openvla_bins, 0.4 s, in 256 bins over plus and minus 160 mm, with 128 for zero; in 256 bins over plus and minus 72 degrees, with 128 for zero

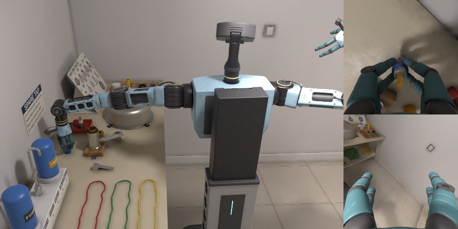R 730 -332 1513, -34 8 94, 69 -66 31, 112, tips 19 -66 131, 19 66 131, -19 66 131, -19 -66 131. L -537 162 1646, 0 87 49, -60 -39 70, 14, tips 18 14 132, 19 -16 132, -19 -17 132, -19 16 131. Base. Camera 1808, 0 -87 -49

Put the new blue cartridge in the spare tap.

128 128 128 128 128 128 255 128 128 128 128 128 128 128 128 128 128 128 128 128 128 128 128 128 128 0 128 119 125 128 140 123 128 141 123 128 118 123 128 128 128
